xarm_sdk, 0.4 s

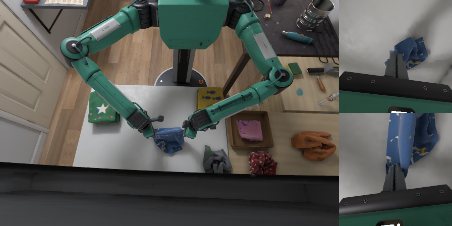R 624 -189 91, 0 25 -97, 93 35 9, 2. L 624 -13 100, -1 -26 -97, 97 -24 5, 2. Base. Camera 865 -86 970, -37 -2 -93, -2 100 -1
right.set_servo_cartesian([624.1, -189.5, 91.5, 174.7, -13.5, 111.7])
right.set_gripper_position(18)
left.set_servo_cartesian([623.9, -12.9, 100.1, 176.8, 14.6, 75.5])
left.set_gripper_position(18)
base.move(0.0, 0.0, 0.0)

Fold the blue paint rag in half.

right.set_servo_cartesian([588.6, -189.1, 65.6, 175.4, -8.3, 121.0])
right.set_gripper_position(0)
left.set_servo_cartesian([587.5, -13.2, 69.9, 176.9, 9.6, 69.4])
left.set_gripper_position(6)
base.move(-0.1, 0.1, 0.0)
